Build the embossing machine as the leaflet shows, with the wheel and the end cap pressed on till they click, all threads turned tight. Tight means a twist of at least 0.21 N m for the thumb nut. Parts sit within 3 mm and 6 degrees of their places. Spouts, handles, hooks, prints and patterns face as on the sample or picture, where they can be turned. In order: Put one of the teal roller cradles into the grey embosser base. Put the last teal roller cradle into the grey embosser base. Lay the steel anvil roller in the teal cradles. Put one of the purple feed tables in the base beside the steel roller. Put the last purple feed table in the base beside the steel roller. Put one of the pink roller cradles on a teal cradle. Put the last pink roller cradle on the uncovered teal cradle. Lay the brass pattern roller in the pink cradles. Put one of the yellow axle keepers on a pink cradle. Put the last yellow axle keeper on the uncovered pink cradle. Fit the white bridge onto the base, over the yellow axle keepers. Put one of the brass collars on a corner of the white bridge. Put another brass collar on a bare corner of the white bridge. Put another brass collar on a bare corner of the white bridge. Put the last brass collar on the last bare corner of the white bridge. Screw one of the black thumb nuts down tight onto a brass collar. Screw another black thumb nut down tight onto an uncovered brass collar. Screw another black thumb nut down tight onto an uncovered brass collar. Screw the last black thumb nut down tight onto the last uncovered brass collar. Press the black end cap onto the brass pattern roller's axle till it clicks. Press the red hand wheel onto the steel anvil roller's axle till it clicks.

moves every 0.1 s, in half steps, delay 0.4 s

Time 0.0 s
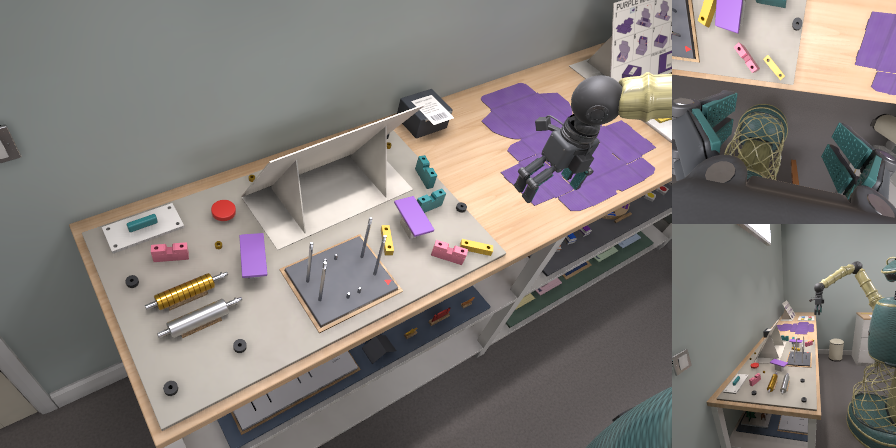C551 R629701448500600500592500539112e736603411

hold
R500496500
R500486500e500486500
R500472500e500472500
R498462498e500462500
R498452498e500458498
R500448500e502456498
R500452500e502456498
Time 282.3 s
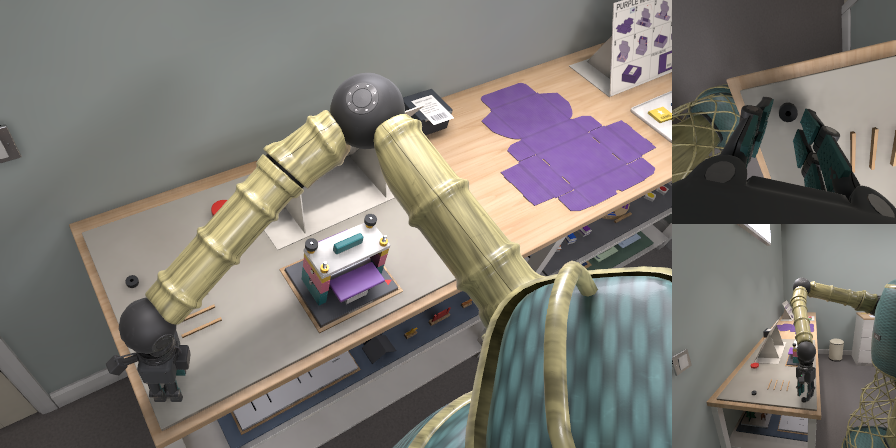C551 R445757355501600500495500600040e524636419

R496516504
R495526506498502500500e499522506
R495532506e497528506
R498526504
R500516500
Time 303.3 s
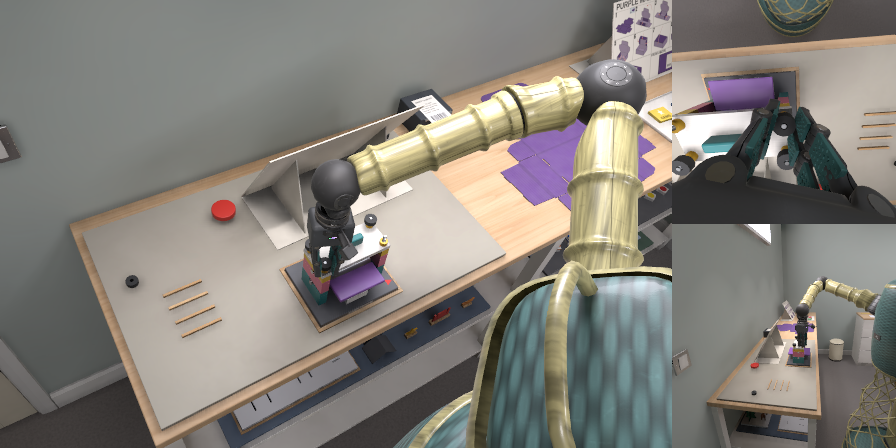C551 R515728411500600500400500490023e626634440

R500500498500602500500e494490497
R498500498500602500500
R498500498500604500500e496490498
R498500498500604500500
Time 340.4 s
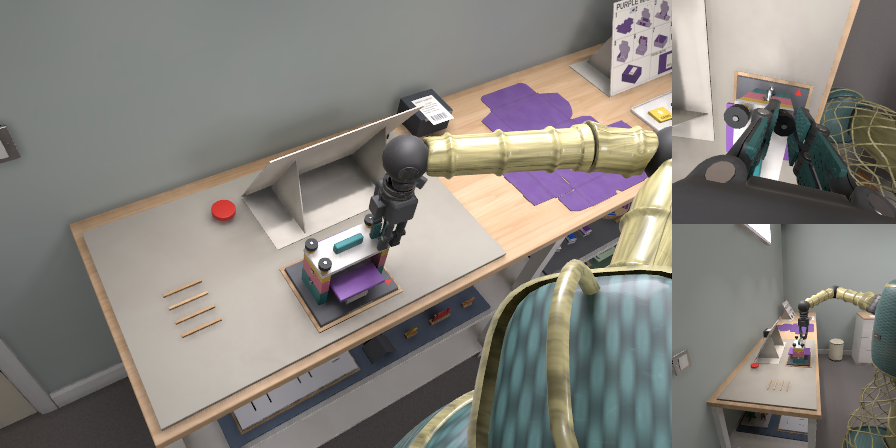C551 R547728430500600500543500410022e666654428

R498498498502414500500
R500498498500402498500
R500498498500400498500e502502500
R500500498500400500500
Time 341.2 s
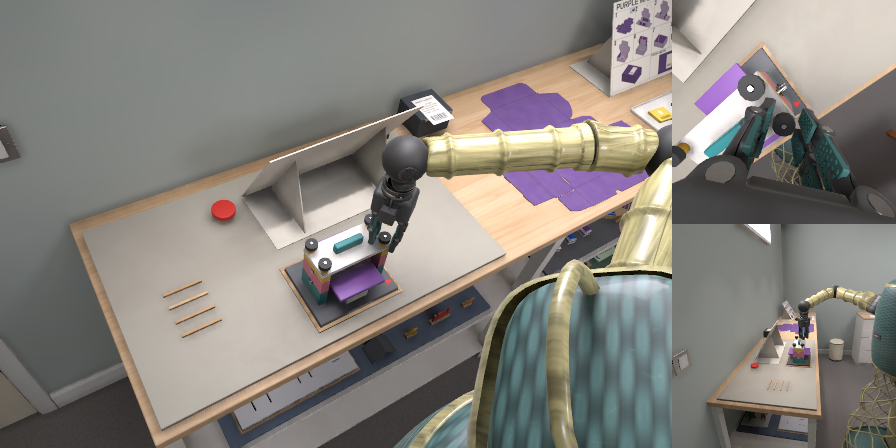C551 R547728430500600501595500470033e666654428

R500500500500400500500
R500498500500400500500
R498500498500400498500
R498500498500400498500e500504502
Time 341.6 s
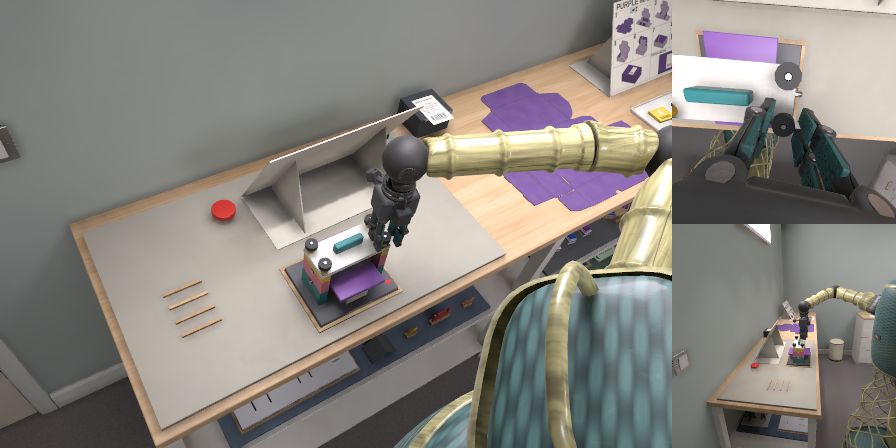C551 R547728430500600501590499543033e666654428

R500498498500400500500
R502500498500402500500
R500498500500402500500
R498498498500400498500e498504502
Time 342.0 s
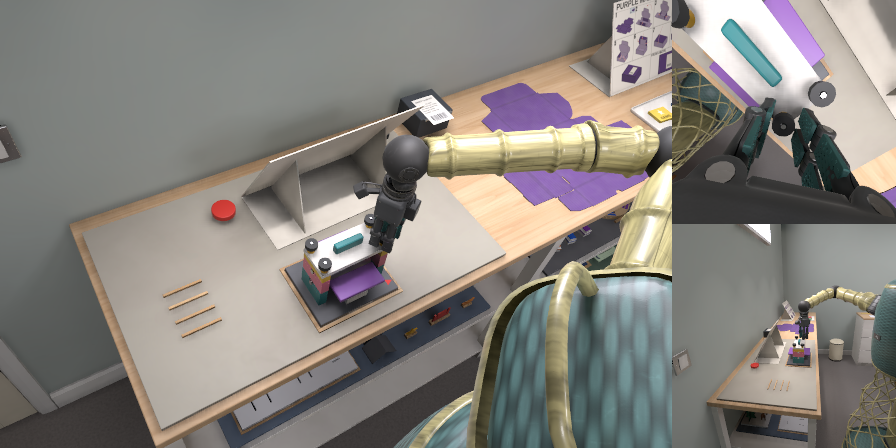C551 R547728431500600501535499594033e666654428

R498500498500400498500
R500500500500400500500
R500500500498400500500
R500500498500400500500
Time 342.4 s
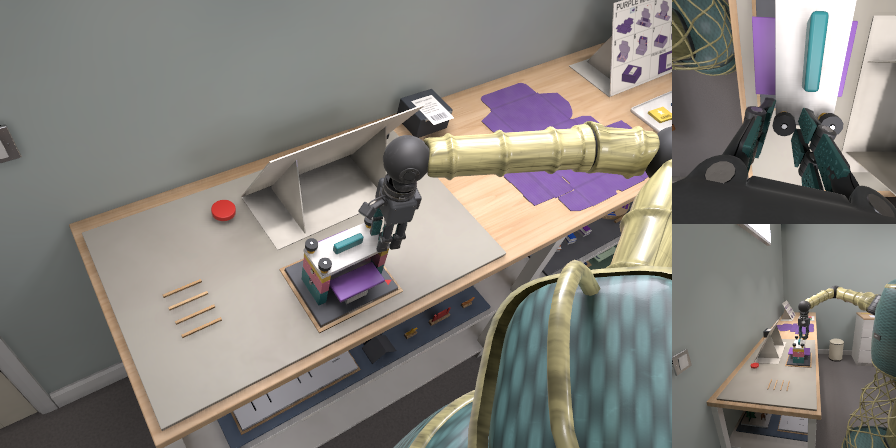C551 R547728431500600501462499592033e666654428

R498498498500400500500e498506500
R498498498500400500500
R500500500500400500500
R500500500500402498500
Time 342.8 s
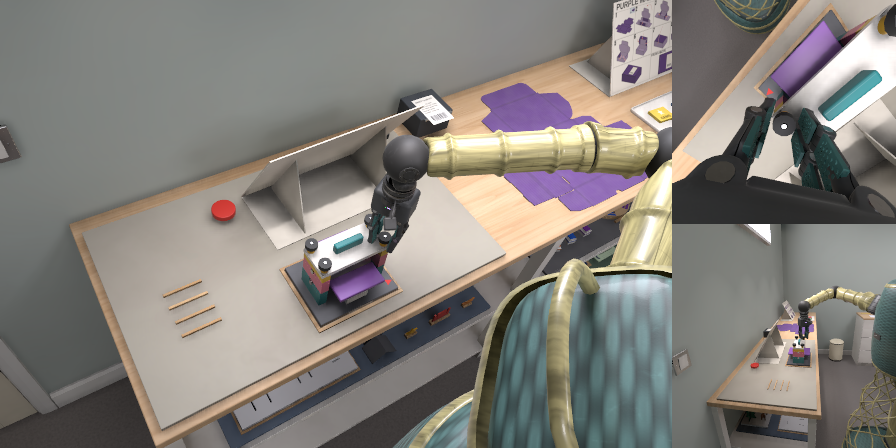C551 R547728431500600500409500540033e666655428

R500498498500402498500
R498498498500404500500e500506500
R500498498500412500500
R500500500500438500500
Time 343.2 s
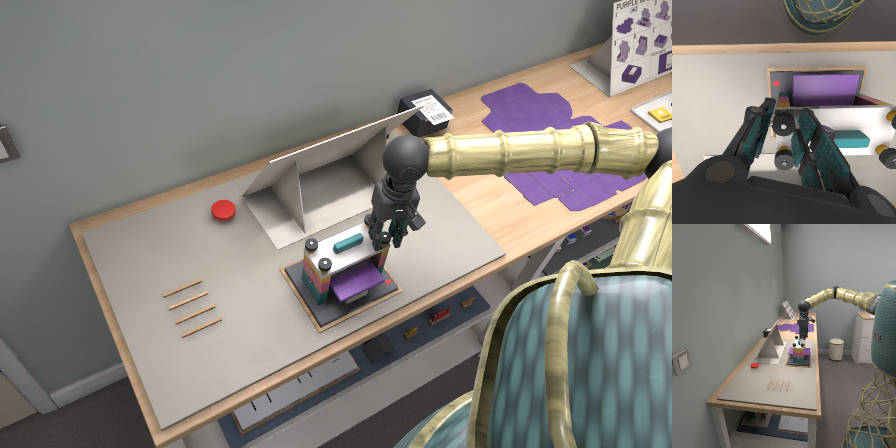C551 R547728431500600500406500466033e666655428

R498500500500474500500
R498500498
R500500498500500500500
hold
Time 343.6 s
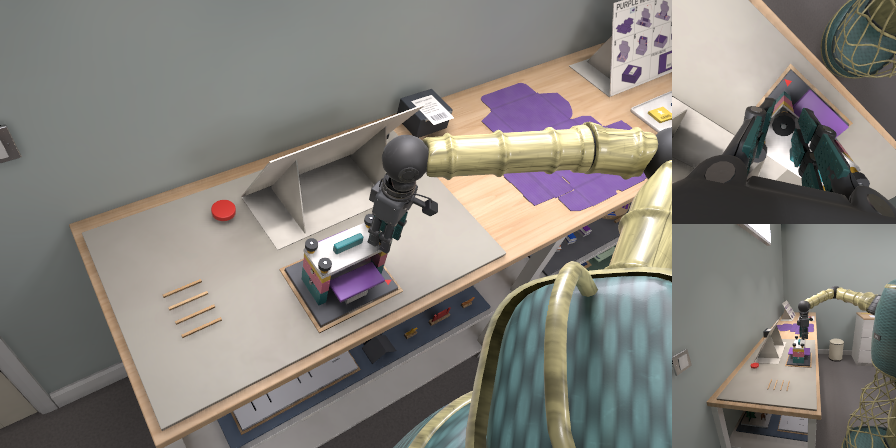C551 R547728430500600501451501413033e666655428

R500498498500500500480
R498498498500510500500
R498500498500528500500
R500500500500554500500
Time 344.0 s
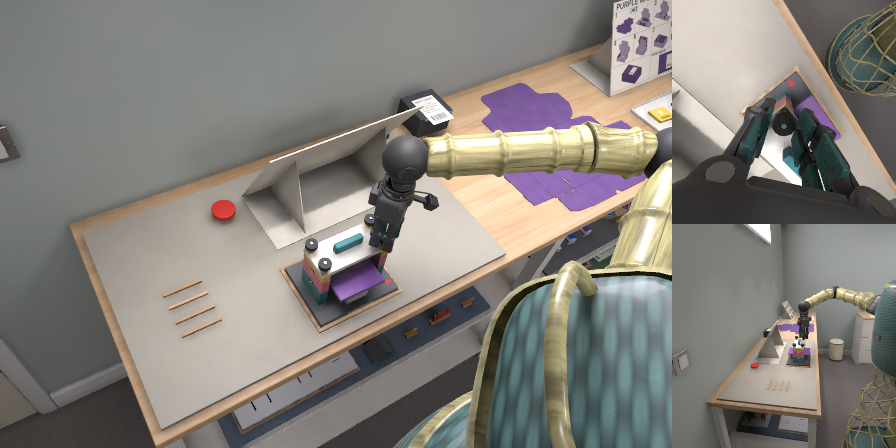C551 R547728431500600501462501408033e666655428

R500500500500580500500
R500500500500594500500e500504500
R498500500500598500500
R498500500500600500500
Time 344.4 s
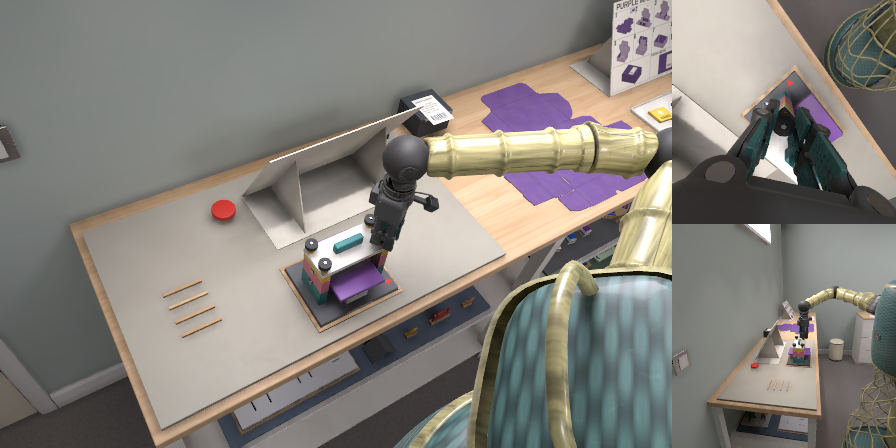C551 R547728430500600500453500412023e666655428

R498500500502600500500
R500500500502600500500e502504500
R500500500502600500500
R500500500502600500500
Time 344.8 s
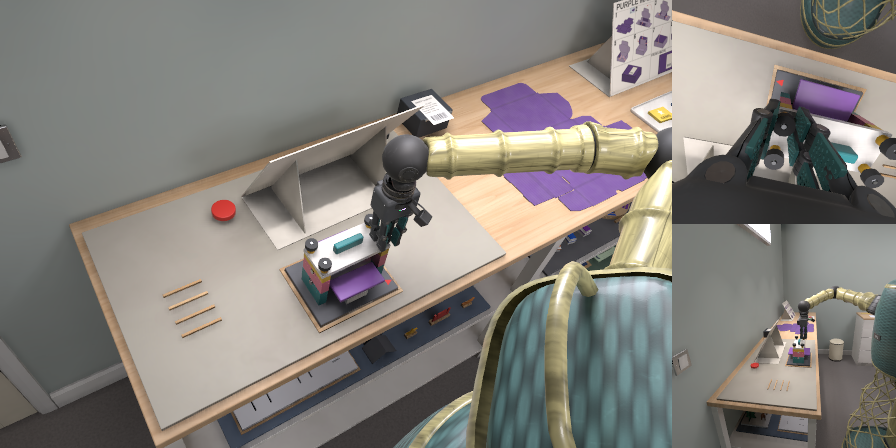C551 R547728430500600500409500460023e666655428

R498500500502600500500
R498500500502600500500e502500500
R498500500502600500500
R500500500502600500500
